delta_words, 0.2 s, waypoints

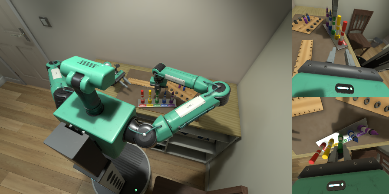R 75 882 709, 0 100 0, 96 0 -26, 17. L -151 909 794, 74 44 -51, -56 0 -83, 30. Base. Camera 1044, -1 80 60, 100 1 0

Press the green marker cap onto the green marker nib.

R down 20 tipaway 0 close 17 L right 0 tipaway 0 B501500500
